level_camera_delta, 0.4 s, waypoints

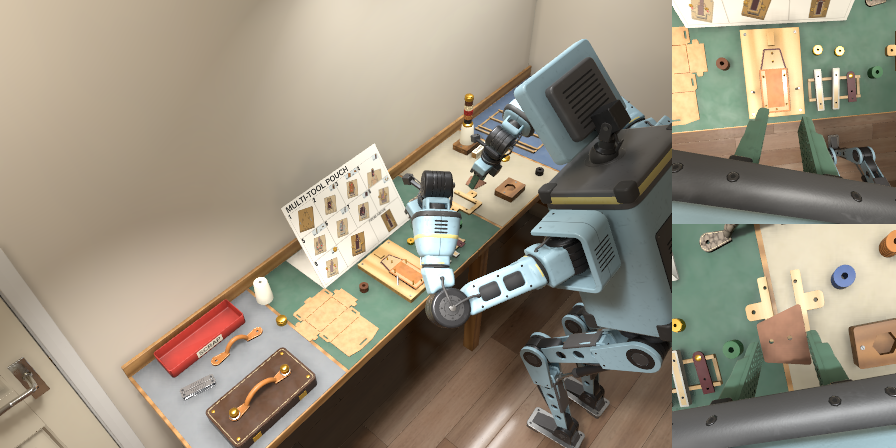R 344 1280 1522, -24 94 23, 70 1 71, 48. L 118 1140 1190, -16 93 31, 89 0 46, 33. Base. Camera 2213, -7 68 73, 99 11 0

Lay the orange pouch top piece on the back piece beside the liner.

R500499500499499500494 L500500499 B494563485
